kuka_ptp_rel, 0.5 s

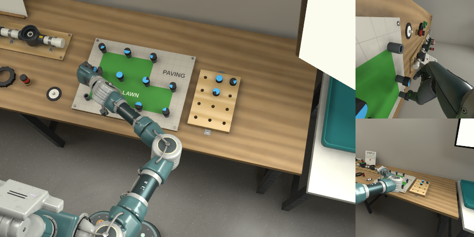R joints 70 16 -85 78 45 -25 -38, 681 153 80, 82 10 -57, -12 99 0, 20, tips 15 23 124, 15 72 125, 6 44 65, -10 42 58, -22 41 52. Torso joints 647. Base. Camera 85 -434 1489, 31 14 -94, 24 -97 -6

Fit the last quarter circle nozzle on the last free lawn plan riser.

PTP_REL {A1 -4.12, A2 8.68, A3 7.52, A4 8.71, A5 -12.09, A6 -9.40, A7 10.40}
GRIP(20.9)
SET_thumb({thumb_x -0.2, thumb_y -1.0, thumb_z -0.1})
SET_middle({middle_x 0.0, middle_y -0.2, middle_z 3.2})
SET_ring({ring_x 0.2, ring_y -1.2, ring_z 4.9})
SET_little({little_x 0.5, little_y -1.1, little_z 3.4})
